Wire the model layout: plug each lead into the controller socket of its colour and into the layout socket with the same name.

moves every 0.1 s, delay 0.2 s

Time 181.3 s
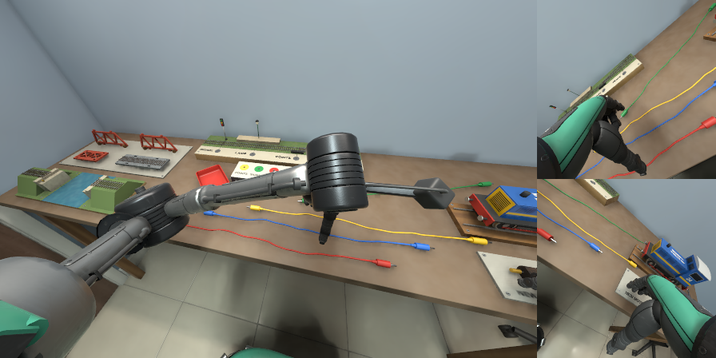C543 R608594265498600490524510596096t515488623i521606624m504606625r487607622l472604602e590591178 L525581308500600499476499403072t515512623i515395624m506456579r490461572l478462568e444569302 E515531

Lr500500498l500499497
Rm500497500 Lr500499496l500499497
Ri498500500m500480498r500487501l500497502
Ri496500500m500453483r500460494l502476507 Lr500500498
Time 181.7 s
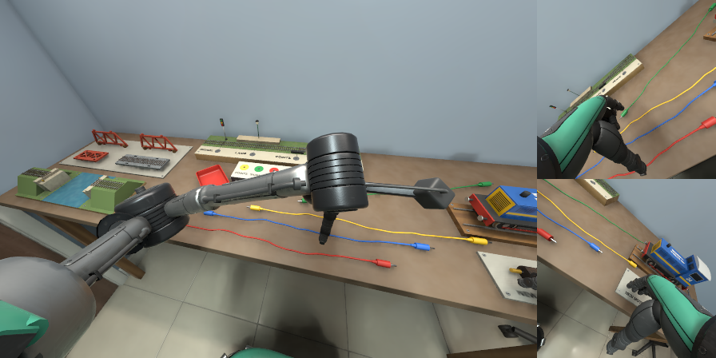C543 R608594265498600490524510596096t515488623i521606624m504606625r487607622l472604602e590591178 L525581308500600499476499403072t515512623i515395624m506456575r490460568l478461560e444569302 E515531

Ri495500500m502445459r502439468l506444494 Lr500500499
Rm503462454r503450451l507440465
Ri498500500m502485468r502476457l504463454
Rr501495479l501492467
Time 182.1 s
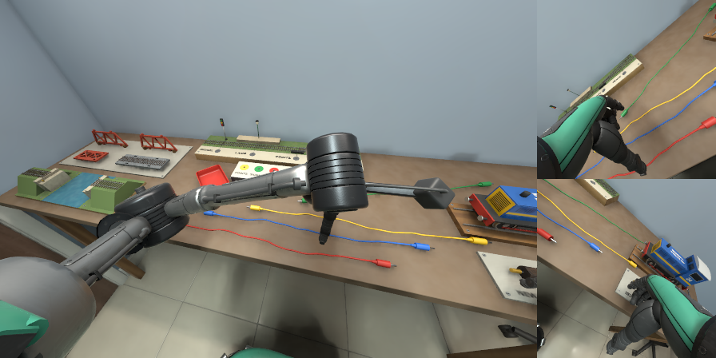C543 R608594265498600490524510596073t515488623i516605624m506546587r489544592l477547595e590591178 L525581308500600499476499403072t515512623i515395624m506456575r490460566l478461559e444569302 E515531

Rl500501486
Rm500500499r500501495l501501495
hold
Rr500500498 L500499501500500501500t500495502i500511502e501495503
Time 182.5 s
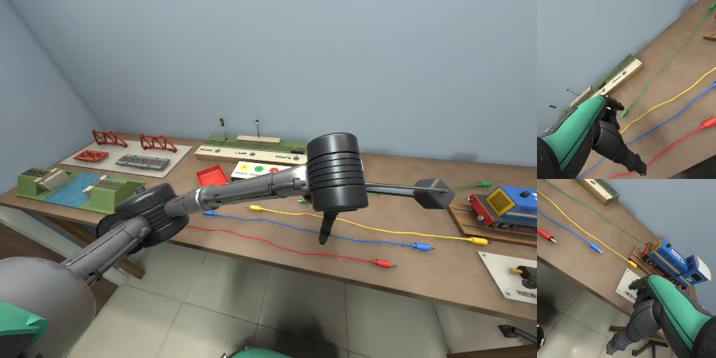C543 R608594265498600490524510596072t515488623i515605624m506543575r490539570l479539561e590591178 L525581308500600499476499403072t515512623i515395624m506456575r490460566l478461559e444569302 E515531

Rr500500499 L500499503501498503500t500489502i500517502e501485507
Rr500500499 L501499506501497505500t500489501i500516501e503476510
L501498508502497507500t500488500i500511500e505470511
L501498510502496508500t500490500i500511500e507467511
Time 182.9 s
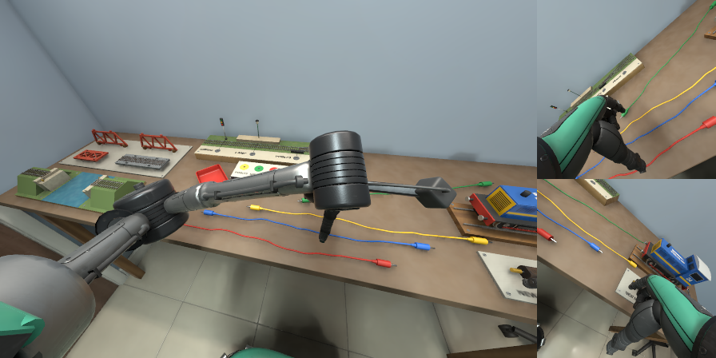C543 R608594265499600490524510596072t515488623i515606624m506543574r490540567l479539560e590591178 L525581310496600500478499402054t515503625i515410626m506456575r490460566l478461559e444564304 E515531

L501497511502495509500t500489500i500511500e510466510
L501497512502495509500t500489500i500511500e511466508
L501498512502495509500t500490500i500512500e512468505
L501498511502495509500t500491500i500508500e514469503
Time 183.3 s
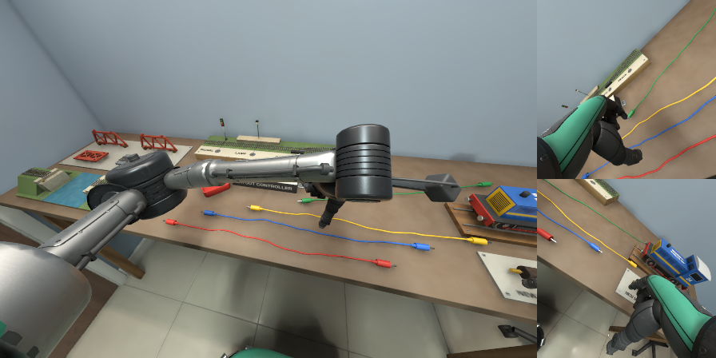C543 R608594265498600490524510596072t515488623i515606624m506543574r490540567l479539560e590591178 L525580314483598502485500401034t515489625i515424626m506456575r490460566l478461559e448549308 E515531

L501498511502495510500t500491500i500506500e515472501
L501499512502495510500t500490500i500504500e516475500
L501499512503495509500t500499499i500504499e515477499
L501501512503495509500t500495499i501508498m500500498r500500498l501500499e516480498
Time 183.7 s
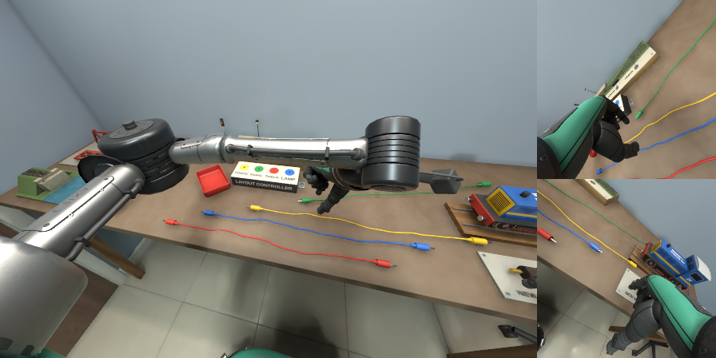C543 R608594265499600490524510596072t515488623i515606624m506543574r490540567l479539560e590591179 L525580319471596503491501400020t515480625i515432626m506456574r490460566l478461559e454538309 E515531

L501501512502495510500t500496500i500501500m500500499r500500499l501500500e518482496
L501502513502495510500t500495500i500503500e518484495
L501503513503495509500t500491498i500506498m500500498r500499498l500500498e517488495
L501505513503495509500t500499500i500499500m500500501r500500501l500500501e520490494
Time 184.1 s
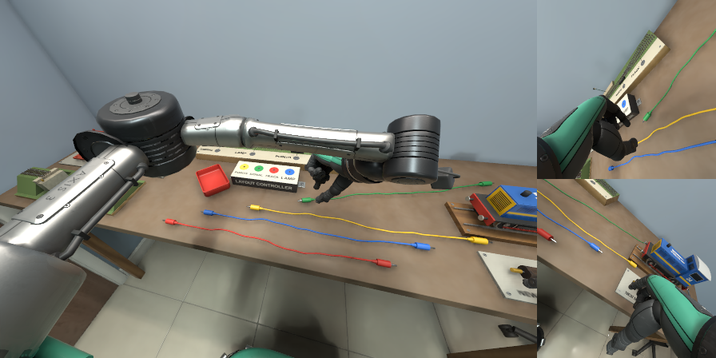C543 R608594265499600490524510596072t515488623i515606624m506543574r490540567l479539560e590591178 L525580324457590503498503400012t515474624i516437625m506456573r490460565l479461559e461530308 E515531

L501507514502495509500i499495501e520494494
L501510514502495509500e520497493
L500515515502495509500e521504493
L500518514503496508500i500499500e518512494
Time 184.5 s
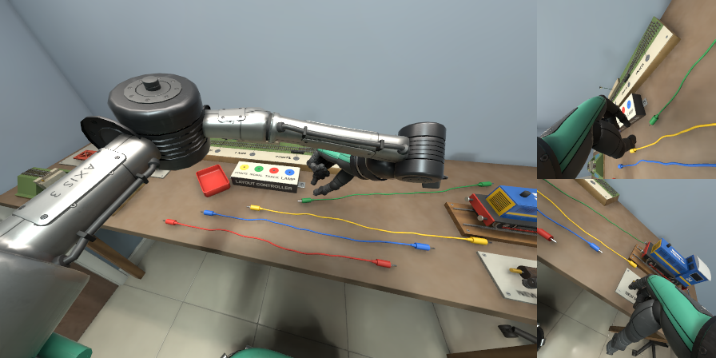C543 R608594265498600490524510596072t515488623i515606624m506543574r490540567l479539560e590591178 L524583331443582502506507400011t515472624i515435625m506456574r490460566l479461560e470527305 E515531

L500521511502497506500e514518496
L500520508501498504500e508519498
L500518506e504518499
L499512504e501513500
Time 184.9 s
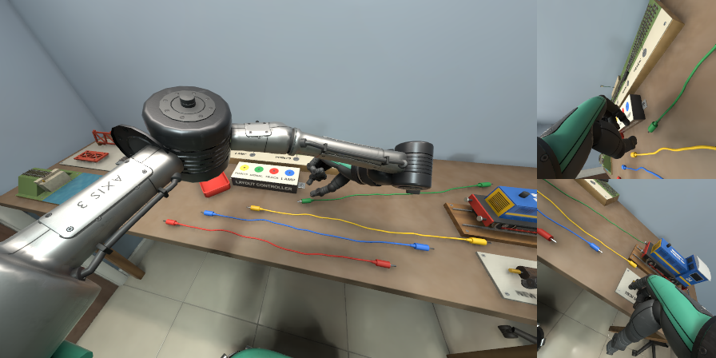C543 R608594265498600490524510596072t515488623i515606624m506543574r490540567l479539560e590592179 L524591335436577501510510401012t515472624i515435625m506456574r490460566l479461560e476534303 E515531

hold
L499501500
hold
hold
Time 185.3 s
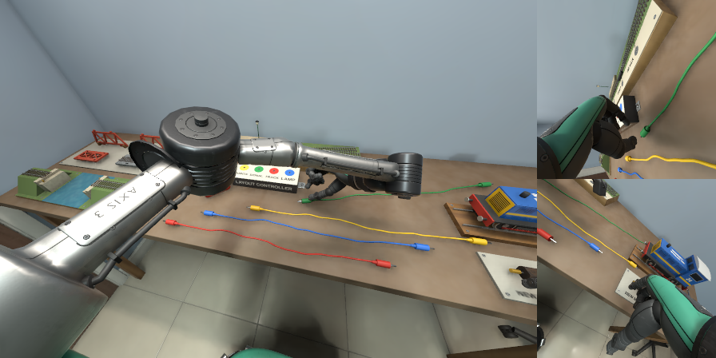C543 R608594265499600490524510596072t515488623i515606624m506543574r490540567l479539560e590592179 L524595337435576501511510401012t515472624i515435625m506456574r490460566l479461560e476537303 E515531

L499511499500503500500e496509502
L498522499500506500500e493518503
L498525499500505500500e493523501
L499519500e496520499
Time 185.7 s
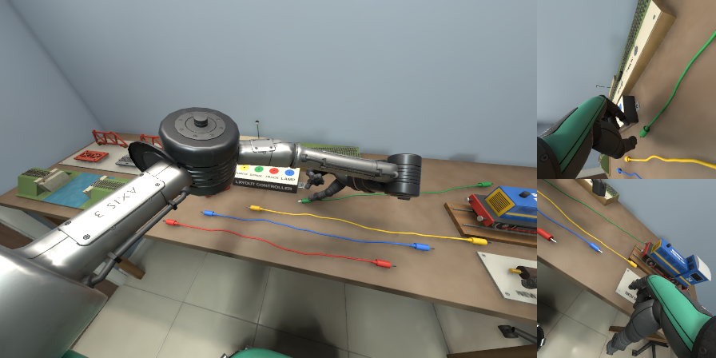C543 R608594265498600490524510596072t515488623i515606624m506543574r490540567l479539560e590592179 L524598337435576503508510401012t515472624i515435625m506456574r490460566l479461560e475540304 E515531

L499511500500501500500e498513499
hold
Lt505502501
Lt506503501
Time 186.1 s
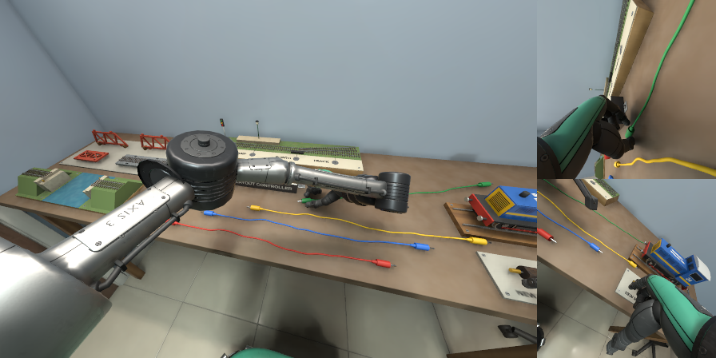C543 R608594265498600490524510596072t515488623i515606624m506543574r490540567l479539560e590592179 L524604337436576505504510401010t511470623i515435625m506456574r490460566l479461560e474546304 E515531

Lt505500501i500502500
L498504500t504497501i500504500
Li500504500
Lt504496501i500505500
Lt505496500i501505500
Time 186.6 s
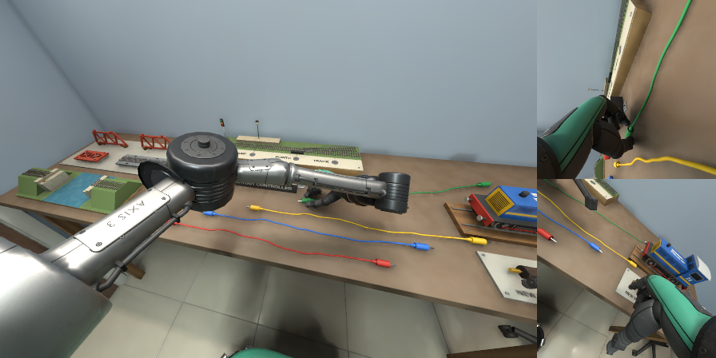C543 R608594265498600490524510596072t515488623i515606624m506543575r490540567l479539560e590592179 L524604337436576505504510401007t510469624i515437625m506456574r490460566l479461560e474546304 E515531

Lt505495500i501506500
Lt505494500i501507500
Li501508499
Lt504495499i501507498r500500499l500500499
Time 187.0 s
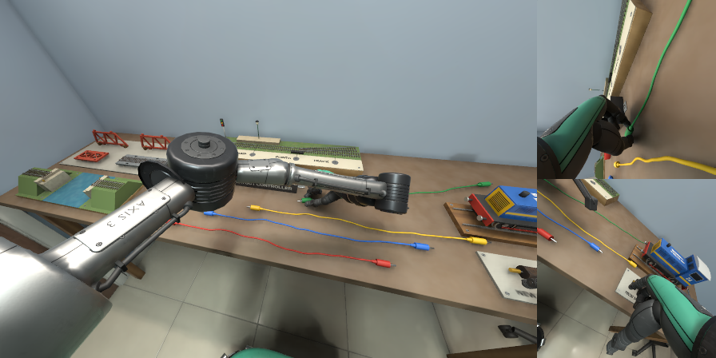C543 R608594265498600490524510596072t515488623i515606624m506543574r490540567l479539560e590592179 L524604337436576506504511401003t511466624i515440627m506456574r490460566l479461560e474546304 E515531

Lt505490496i502512495m500500497r500500497l500500497
Lt505485495i503517493
Lm500500497r500500497l501500497
Lm500500497r500500497l501499498
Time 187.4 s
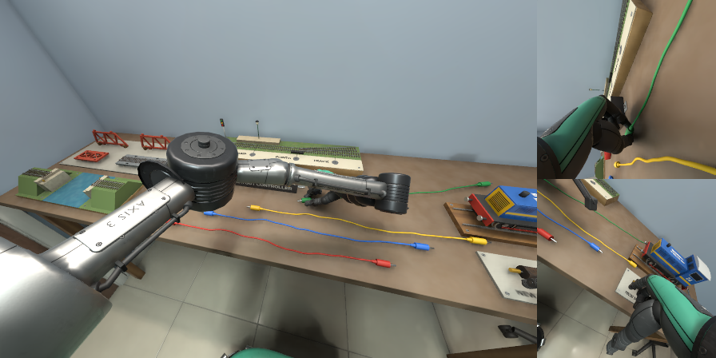C543 R608594265498600490524510596072t515488623i515606624m506543574r490540567l479539560e590592179 L524604337436576506504511401001t511464624i516441626m506456572r490460564l479461558e474546304 E515531

Lm500500497r500500497l501499498
hold
R500499501t500503501i500498501 L498502499m500500497r500500497l500500498
R498497505t500508502i500492502 L496491500
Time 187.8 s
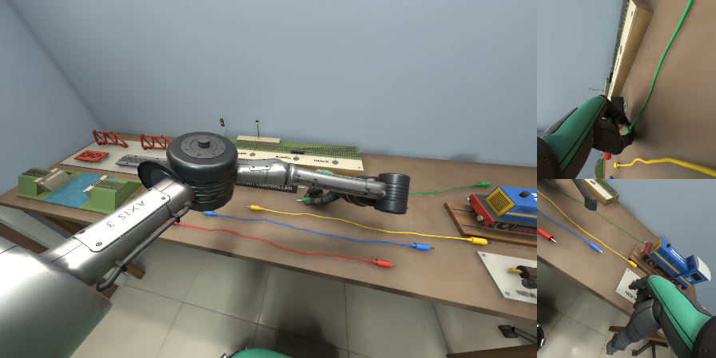C543 R608594265498600490524510596072t515488623i515606624m506543574r490540567l479539560e590592179 L524604337436576506504511401001t511464624i516441626m506456569r490460561l479460555e474546304 E515531

R495494510500500499500t500511501i500488501 L493478501m500500497r500499497l500500498e492483505
R493491515500499498500t500512500i500489500 L488467503500500499500t503488496i502514495m500500497l500499498e486470507
R490489517500499498500t500510500i500493499 L482464504500500498500t502492498i501509498m500500497e480465508
R488488519500499498500t500511500i500492500 L475467506499500497500t502493498i501508498m500499498r499499499e471464508
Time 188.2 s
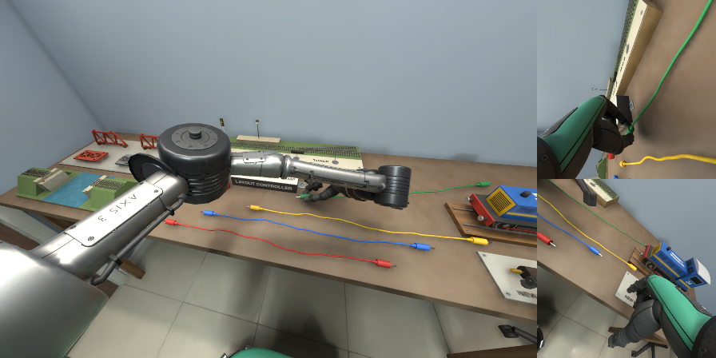C543 R607592269500600490524509597054t515499625i515592626m506543575r490540567l479539560e594590182 L521596337436577506504511401001t512465624i516442626m507456565r490459558l479459552e470539306 E515531

R487487520500500498500t500513500i500488500 L468473508499500496500t502492498r499498500e465463506
R487487520501500497500t500511500i500489500 L463480509499500495500t502490497i502510496e460464503
R487487519501499497500t500510500i500490500 L460486509499500494500t502488497i502511496r500499499e457467500
R487487520501499498500t500509500i500488500 L458490509499500494500t502490497i502509497e457469496
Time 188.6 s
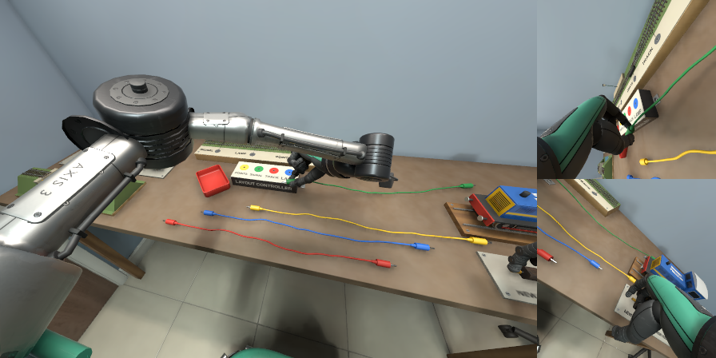C543 R602587277504599491524508597033t515513625i516580626m506543574r490540567l479539560e604586190 L508585340441580506504510401002t512466624i516442626m507455563r490458557l478459552e456524308 E515531

R487487521500499498500t500509500i500488500e526476521 L458491510499500494500t501491498i501507498e455476494
R488487521500499498500t500509500i500494500e528466517 L458491510499500494500e452486492
R488488520501500498500t500504500i500496500e525468519 L458493510499500494500t502490497i501509497e450495491
R488487520501500498500e518474524 L458492510499500494500t502492498i501508498r500500501e450498488
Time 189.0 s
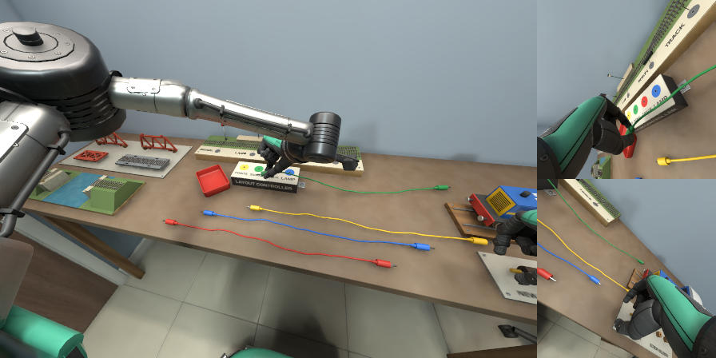C543 R596581286508599491523507597017t515524625i516567626m506543574r490540567l479539560e614576200 L491581344448585505504508400002t512466625i516442626m507455563r490458556l478459552e436514306 E515531

R488487520501499498500t500504499i500494499m500500499r500500499l500500499 L458492510499500494500m500501501e452501485
R489487519501499498500t500502500i500499500m500501500 L458491510499500494500l500500501e451505482
R489490517500500498500m500501500 L459493509499500494500t501491497i501509497e455511481
R491491514500500498500i499502500m500500501 L465493508499500495500t501492497i501508497e461510481
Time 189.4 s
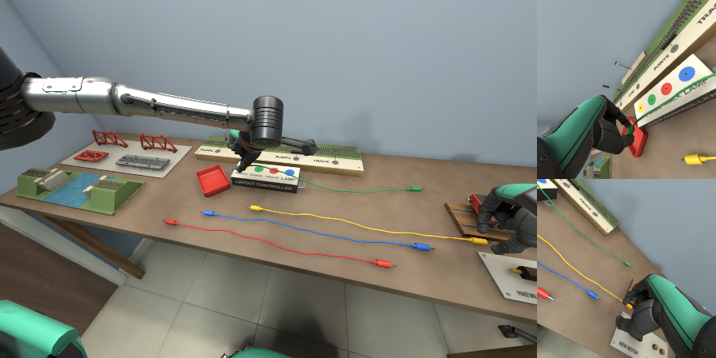C543 R591575295511599492523505597011t515528624i516564626m506544574r490540566l479539559e620568211 L472578349458590504505506400002t512466625i516442626m507456564r490458557l478459552e415515299 E515531

R494493511 L473495507500500496500t501491497i501509497e472507484
R497496506 L485497504t502492498i501507498l500500499
Ll501500500
hold
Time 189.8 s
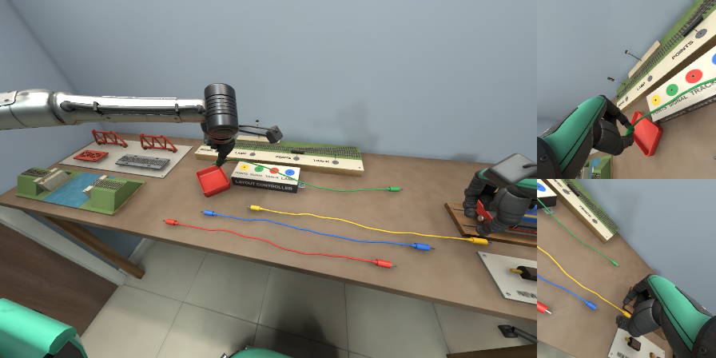C543 R589573299513599492523505597012t515528625i515565625m506544575r490540566l479539559e620567219 L463576351462593503505506400002t512466624i516442626m507456564r490458557l478459552e403518292 E515531

hold
hold
R498501510501498496500e503493507
R497503521502497491500e502491518
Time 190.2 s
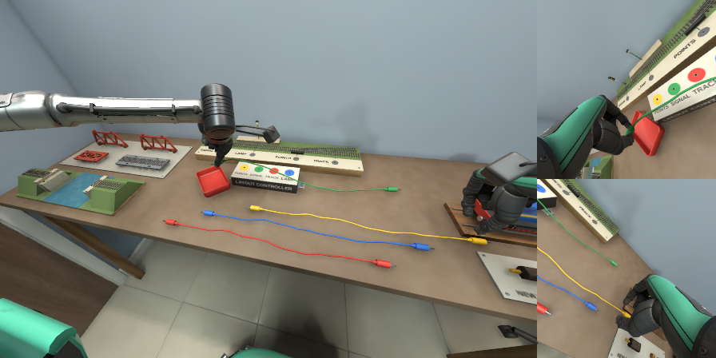C543 R589573299513599492522505597012t515528625i515565625m506544575r490540566l479539559e620567219 L462576351462592503505506400002t512466624i516442626m507456564r490458558l479459552e403518293 E515531

R497504531502497488500e496497529
R495505537502496486500
R494506540502495484500
R494507541503495483500
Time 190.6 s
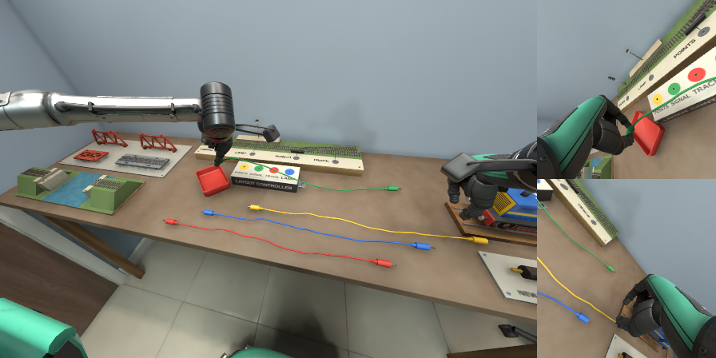C543 R588574313531595495518499598012t515528625i515565625m506544575r490540566l479539559e618566230 L462576350462592503505506400002t512466624i516442626m507456564r490458558l479459552e403518292 E515531

R495507541503495483500
R495510542503495484500
R495517542503496485500
R496524540503496486500
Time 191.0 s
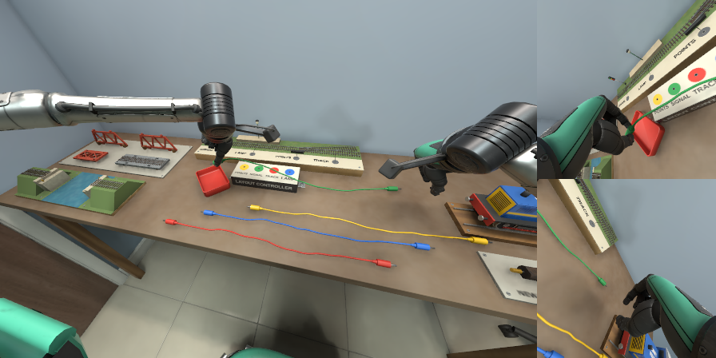C543 R586577330553585501510493599012t515528625i515565625m506544575r490540566l479539559e611567244 L462576351462592503505506400002t512466624i516442626m507456564r490458558l479459552e403518293 E515531

R496530535502497489500
R497534528502497493500
R498532520502498496500
R499526512
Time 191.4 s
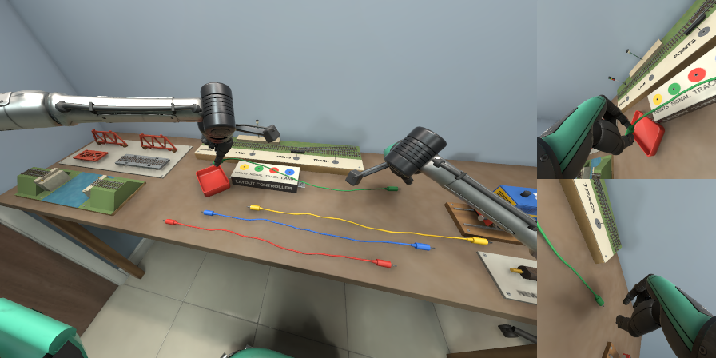C543 R585588343564577504506490599012t515528625i515565625m506544575r490540566l479539559e604570251 L462576350462592503505506400002t512466624i516442626m507456564r490458558l479459552e403518292 E515531

R500516505
hold
hold
hold
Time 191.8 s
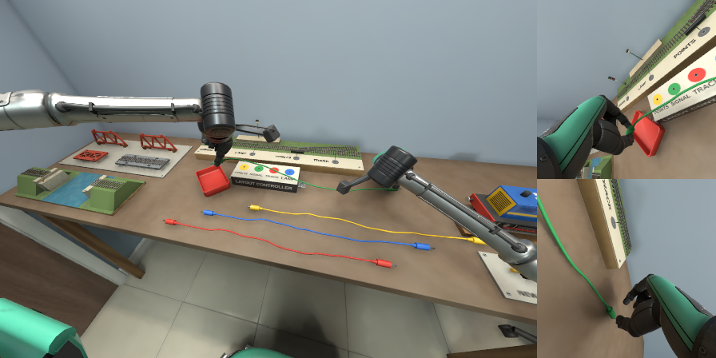C543 R585595347565576505505489599012t515528625i515565625m506544575r490540566l479539559e602573251 L462576351462592503505506400002t512466624i516442626m507456564r490458558l479459552e403518293 E515531

hold
R500509498499501500500
R500517496499502500500
R500519497
R500515499
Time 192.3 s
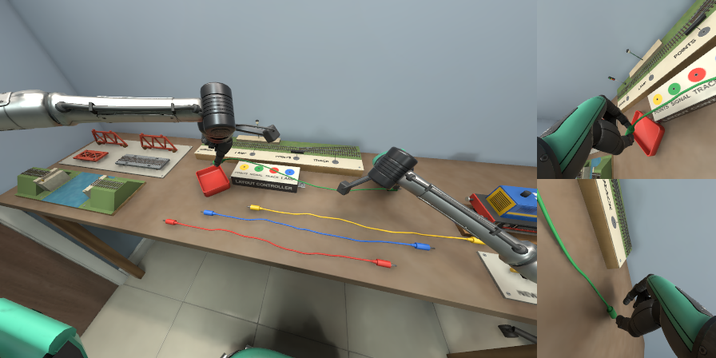C543 R585598346565576504506490599012t515528625i515565625m506544575r490540566l479539559e601574251 L462576351462592503505506400002t512466624i516442626m507456564r490458558l479459552e403518293 E515531

R500509499
hold
Rt505499500
Rt506498501
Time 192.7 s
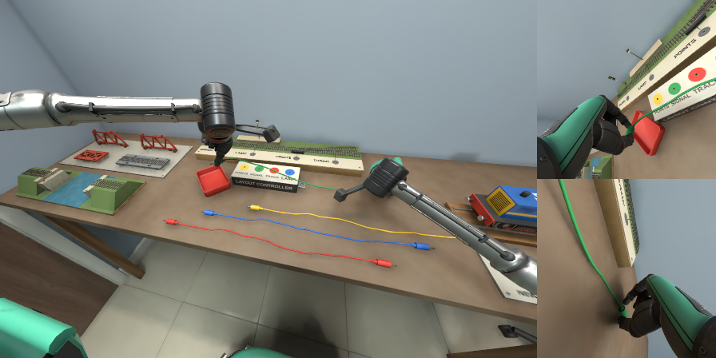C543 R585601346565576504507489599010t510529624i515565625m506544575r490540566l479539559e601575250 L462576351462592504505506400002t512466624i516442626m507456564r490458558l479459552e404518293 E515531

Rt506502501i500497500
Rt505503501i501495500
Rt505504501i501495500
Rt505505500i501495500
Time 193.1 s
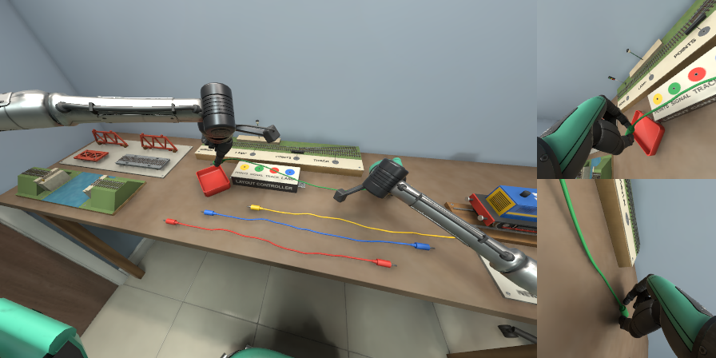C543 R585601346565576504507489599008t510530624i515563625m506544575r490540566l479539559e601575251 L462576351462592504505506400002t512466624i516442626m507456564r490458558l479459552e403518293 E515531

Rt505506500i501494500
Rt505507500i501494500
Rt504506500i500493500
Rt504505499i501494498m500500499
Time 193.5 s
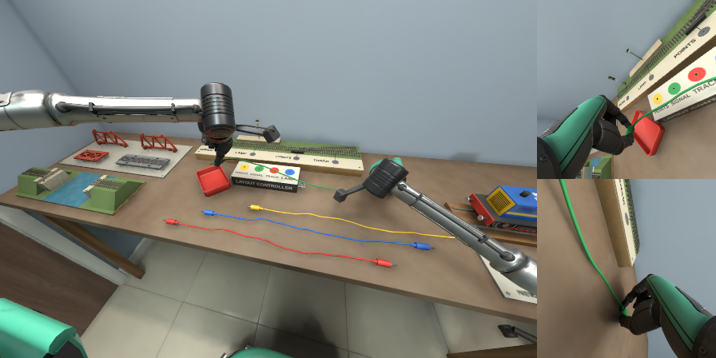C543 R585601346565576504507489599003t511533625i516559626m506544575r490540566l479539559e601575250 L462576351462592504505506400002t512466624i516442626m507456564r490458558l479459552e403518293 E515531

Rt505510497i502489496m500500497r500501498l500500499
Rt506515495i503484493r500500497l501500497
Rt505515495m500500497r500500497
Rt505516495i503482493m500500497r500500497l501501497
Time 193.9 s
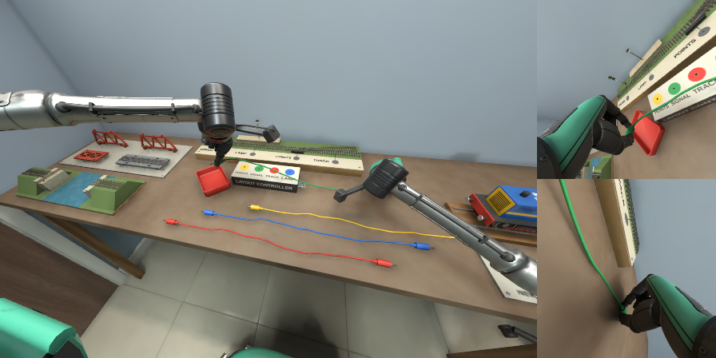C543 R585601346565576504507489599002t511535624i516559626m506544573r490540565l479539559e601575250 L462576351462592504505506400002t512466624i516442626m507456564r490458558l479459552e403518293 E515531

Ri503482494m500500497r500500497
Rm500500497r500500497l500500498
Rm500500497r500500497l500500498
R502503499
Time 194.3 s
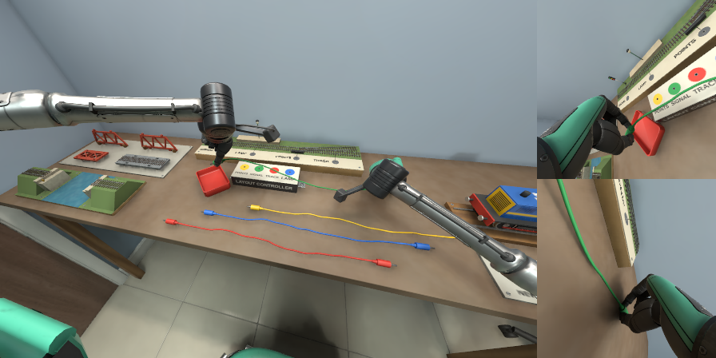C543 R585601346565576505507488599001t511536624i516558626m506544569r490540560l479540554e601575250 L462576351462592504505506400002t512466624i516442626m507456564r490458558l479459552e403518293 E515531

R500492502499501504500m500500497r500501497l500501498 L499499504499500497500
R496478505500502508500 L497499508499500494500
R488466508502502513500t503514496i502485495m500500497l500501498 L494499512499501490500
R480464508502503516500t503509497i502490496m500500497r500501499 L492499513499501488500
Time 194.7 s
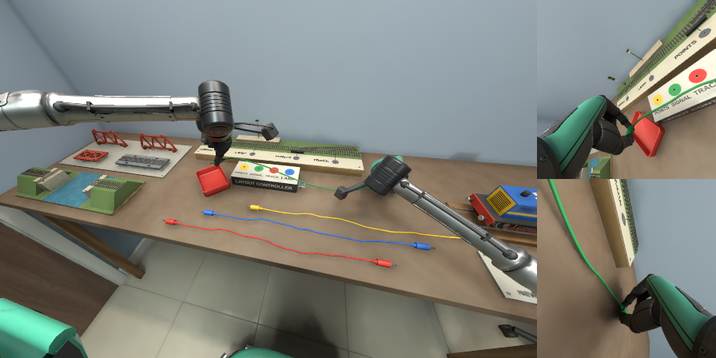C543 R584596347559581504509489599001t512535625i516558626m507544565r490541557l479541552e600574251 L461576353467594503505505400002t512466624i516442626m507456564r490458558l479459552e401518291 E515531

R473471508502504518500t502508498i501491497m500501498r499502500 L491499516498501486500
R469479509503504519500m500501500l500500501 L491500518498501485500
R466486508503503519500t502510498i501492498m500500501 L491500518498501485500
R463489507503503518500t502510497r500500501 L491499518499501485500
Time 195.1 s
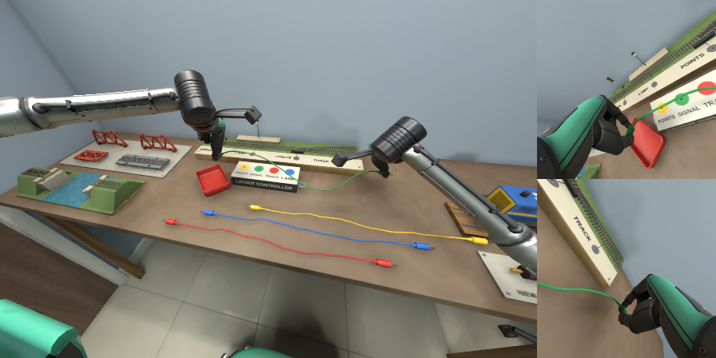C543 R573586350539592504516489598003t512533625i516557626m507545563r490542557l478541551e595573257 L459576359484599501505501400002t512466624i516442626m507456564r490458558l479459552e396522287 E515531

R462491506502504518500e482502512 L491499518499500485500
R462491507502504519500e482502510 L491499518498500485500
R463491507503503519500e482504509 L491500518498501485500
R463492507503503519500e481506507 L491500518499501484500
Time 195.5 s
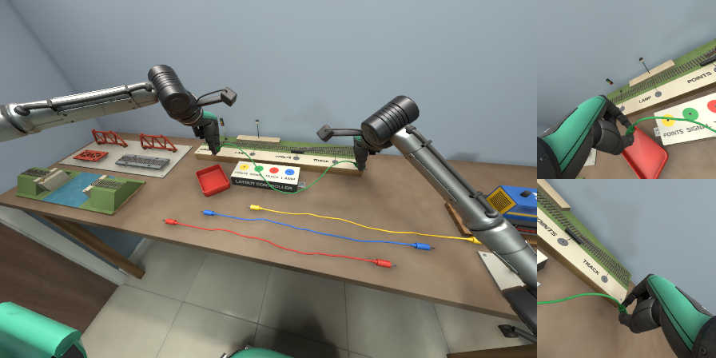C543 R554582354510599507524491597002t512534625i516558626m507544564r490542558l478541552e588574263 L456576367509600497504497400002t512466624i516442626m507456564r490458558l479459552e392526284 E515531

R463493507503504519500 L491500518499501484500
R462492507503503519500t501509498i502490497m500500501 L491499518499501485500
R463493506503503519500e488501505 L491501518498500485500
R463493506503504519500e496494505 L491501518498500485500
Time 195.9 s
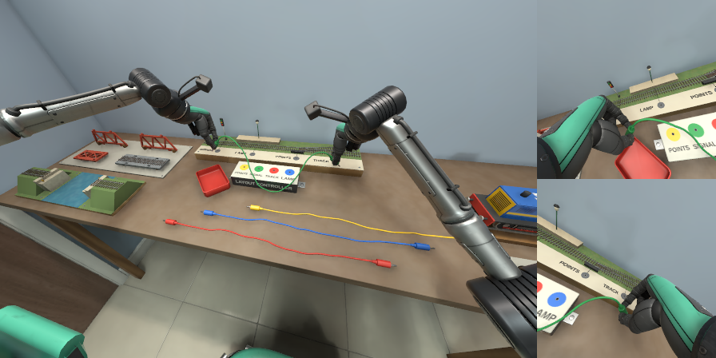C543 R539579356486598510530494595002t512534625i516558626m507544564r490542558l478541552e579577265 L454576374528596496501495400002t512466624i516442626m507456564r490458558l479459552e390528282 E515531

R464492506503504519500t501510497e500492505 L491501518499501485500
R463493506503503519500i501491497e499493505 L491501518499501485500
R462494506502503519500t502511497i501490496e499494505 L491504518498500485500
R462494507502503519500t503512497i502488496m500500499r500501499l501500499e499493505 L491505519498500485500
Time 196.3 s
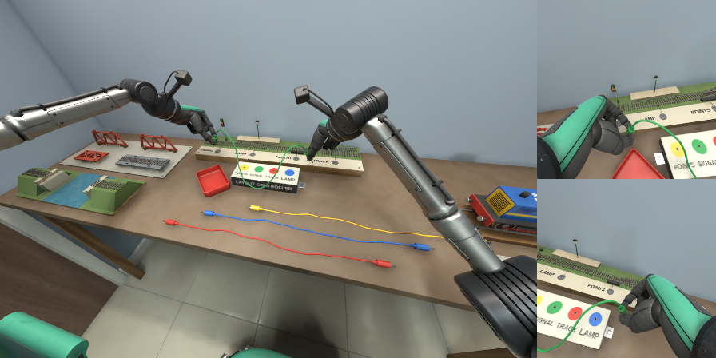C543 R520576360458589516536500593002t511534625i516557626m507544565r490542558l478541552e578575268 L450576383551586492499492400002t512466624i516442626m507456564r490458558l479459552e391531284 E515531

R460498507503503519500t503513496i502487495m500500498e494499504 L491509520498501485500
R458503507503503519500t503515496i502486495r500501498l500501499e485508501 L491513521499501485500
R458514506502503517500t504516495i502485494e478515498 L492519521499500486500t500491497i501508497m500500501
R461521507502503513500t504517494i502484494 L492522519499500488500t500490497i501510497m500499500
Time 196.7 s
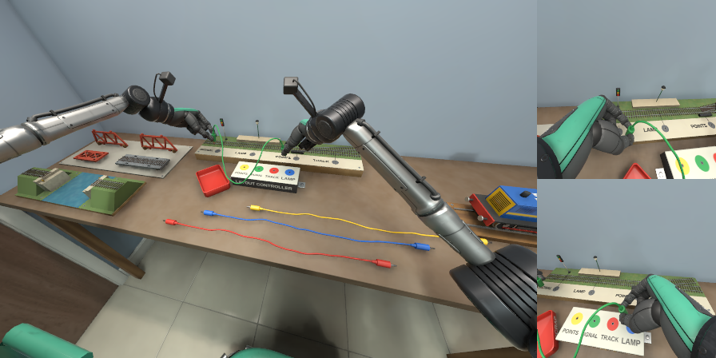C543 R502576363436574521539508592002t511534625i516557626m507545563r490543556l478542551e574574269 L447580391568573490496490401002t512466624i516442626m507456564r490458558l479459552e395536288 E515531

R470524505502502509500 L494521514499500492500t501491497i501508497
R480520503501501505500t504517495 L496517509500500496500t503490497i502509497r500500499l500500499
R491511501 L499509504t503489497i502511496m500500499
Rt504512497i502489496m500501499 Lt503492498i501507498
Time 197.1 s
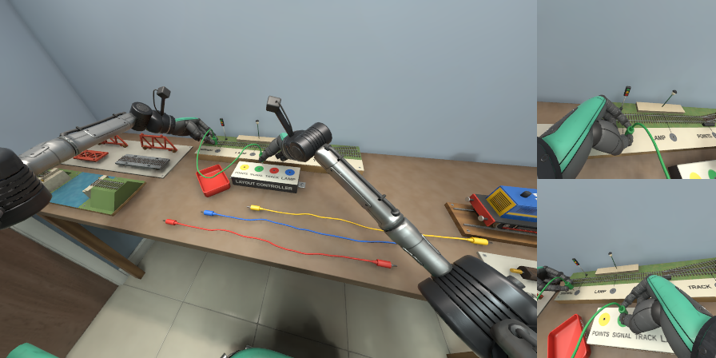C543 R491584365429566524540510591001t511534624i516557626m507544563r490543556l478542551e566580267 L445587396575565489494489401002t510466624i516442626m507455564r490458557l479459552e402543294 E515531

Rt503508498i501492498
Rt503509498m500500501r500499501l501499501 Lm500500501r500500501l500500501
Rm500499502 L500500500
hold
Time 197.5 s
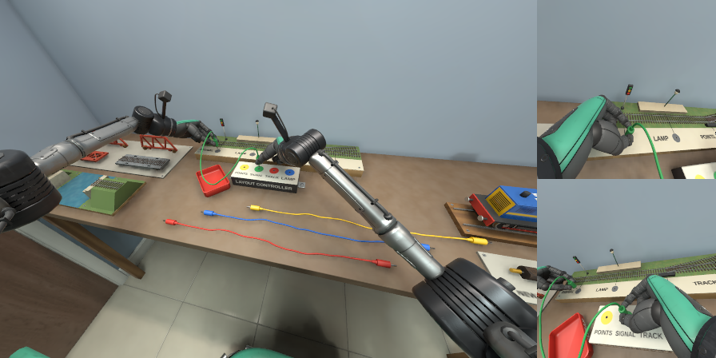C543 R490585365429566524540510591003t511534625i516557626m507545563r490543557l478541551e565580268 L445588397575565489495490401002t511466624i516442626m507455564r490458557l478459552e402544295 E515531

hold
R501499499
hold
hold
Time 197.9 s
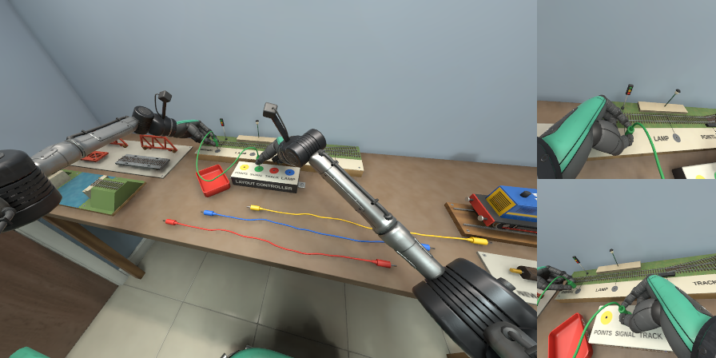C543 R491585365429566524540510591002t511534625i516557626m507544564r490542557l478541552e566580267 L445588397575565489495490401002t511466624i516442626m507455565r490458558l478459552e403544295 E515531

hold
hold
hold
R499500500501500500500
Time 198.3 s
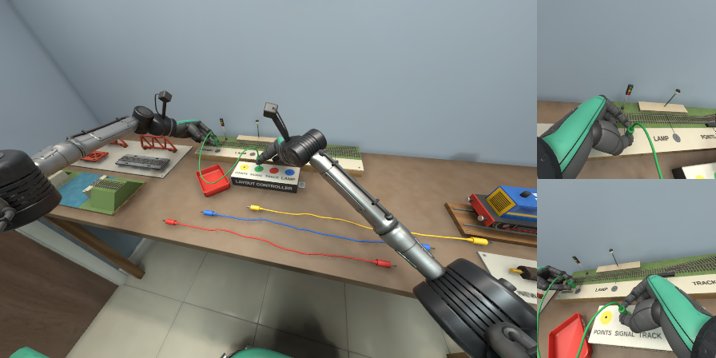C543 R491585365429566524540510591002t511534625i516557626m507544564r490542557l478541552e566580267 L445588397575565489495490401002t511466624i516442626m507455565r490458558l478459552e403544295 E515531

R498501500502500501500
R498503499
R499504499501500500500
R500504499501500500500
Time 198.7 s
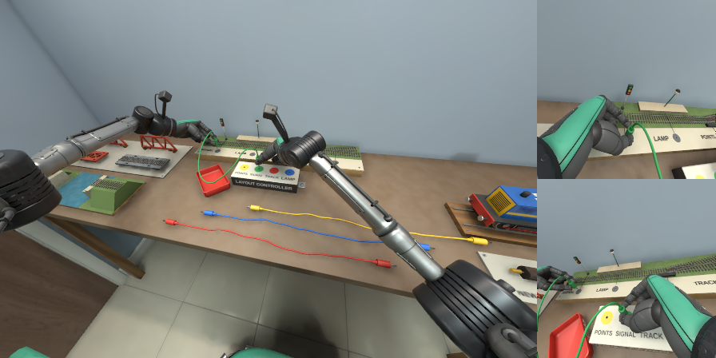C543 R490586365428565525540509591002t511534625i516557626m507544564r490542557l478541552e566581267 L445588397575565489495490401002t511466624i516442626m507455565r490458558l478459552e403544295 E515531

R500505500
R500505500
R500504500
hold
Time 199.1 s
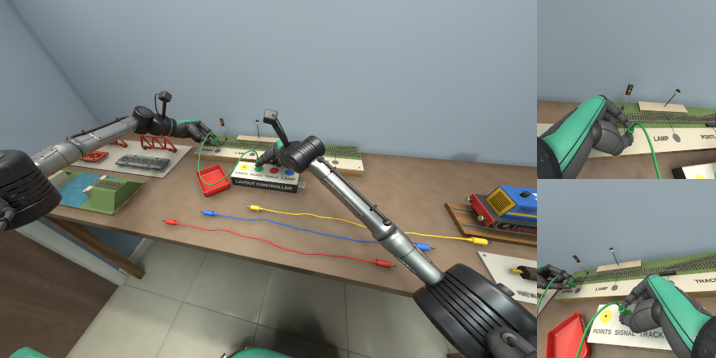C543 R490587365428565526540508591002t511534625i516557626m507544564r490542557l478541552e565582266 L445588397575565489495490401002t511466624i516442626m507455565r490458558l478459552e403544295 E515531

Rt502511497i502490497l500500501
Rt502513496i502489496
Rt502514495i502488495m500500499r500501499l500501500
R500502499t503523492i503480491m499500500r500501500
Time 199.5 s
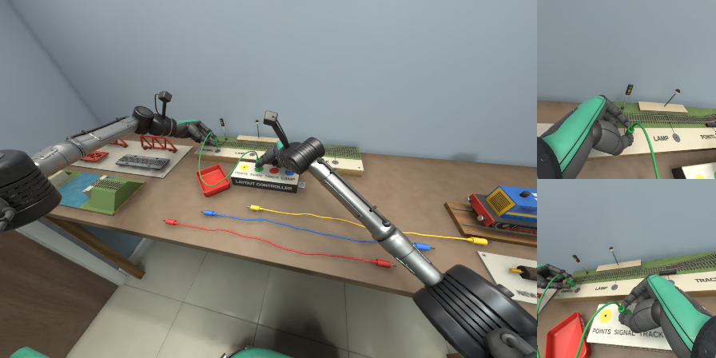C543 R490588365428565526540508591002t512534625i516557626m507544564r490542557l478541552e566582266 L445588397575566489495490401002t511466624i516442626m507455565r490458558l478459552e403544295 E515531

R500506499t506536483i507467482m500500501r500500501l501500500
R499509499t509547472i510457470m500500501r500499500 Lt504492498
R499511499m500500499r500500499
R500510499t510546472i510457470l500500499
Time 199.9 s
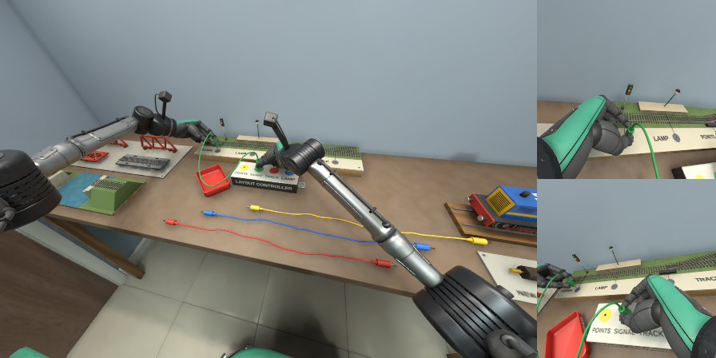C543 R490589365428564526540508591000t511536624i516556626m507544565r490542557l479541552e565583266 L445588397575566489495490401002t511466624i516442626m507455565r490458558l478459552e403544295 E515531

R500512499m500501498
R500513500i510455469
R500514500t510543474i510455468
R500512501
